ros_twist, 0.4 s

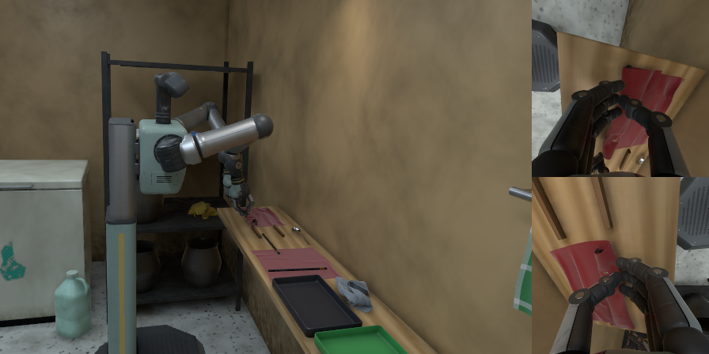R 424 10 55, 28 1 -96, -95 13 -27, 0, tips 0 -6 143, 23 3 146, 0 8 148, -23 3 146. L 430 197 58, 28 0 -96, 95 17 28, 0, tips 0 6 143, 23 -3 146, 0 -8 148, -23 -3 146. Base. Camera -91 -1903 691, 29 93 -23, 96 -29 6

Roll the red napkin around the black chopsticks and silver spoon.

right_twist: {linear: {x: 0.036, y: -0.008, z: 0.031}, angular: {x: 0.11, y: 0.18, z: -0.50}}
right_gripper: {position: 0.007}
right_thumb: {thumb_x: 0.000, thumb_y: -0.017, thumb_z: 0.003}
right_index: {index_x: 0.000, index_y: 0.013, index_z: 0.000}
right_middle: {middle_x: 0.000, middle_y: 0.015, middle_z: 0.001}
right_ring: {ring_x: 0.000, ring_y: 0.016, ring_z: 0.000}
left_twist: {linear: {x: 0.033, y: 0.007, z: 0.031}, angular: {x: -0.12, y: 0.17, z: 0.50}}
left_gripper: {position: 0.007}
left_thumb: {thumb_x: 0.000, thumb_y: 0.017, thumb_z: 0.003}
left_index: {index_x: 0.000, index_y: -0.016, index_z: 0.003}
left_middle: {middle_x: 0.000, middle_y: -0.015, middle_z: 0.002}
left_ring: {ring_x: 0.000, ring_y: -0.016, ring_z: 0.003}
cmd_vel: {linear: {x: 0.000, y: 0.000}, angular: {z: 0.000}}
